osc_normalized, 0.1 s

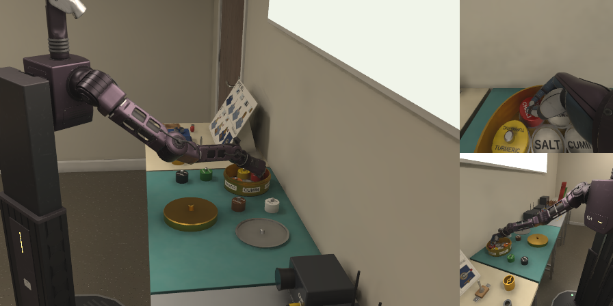R 635 -423 52, 55 34 -76, 52 -85 0, 2, tips 14 28 105, 13 49 106, 6 37 57, -9 35 51, -18 33 46. Base. Camera -813 -1425 883, 72 57 -40, 64 -77 5

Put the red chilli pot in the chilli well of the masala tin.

[0.000, 0.000, 0.000, 0.000, 0.000, 0.000, 0.93, -0.003, -0.050, 0.010, -0.007, 0.045, 0.013, 0.000, 0.000, 0.000, 0.000, 0.000, 0.000, 0.000, 0.000, 0.000, 0.000, 0.000, 0.000]
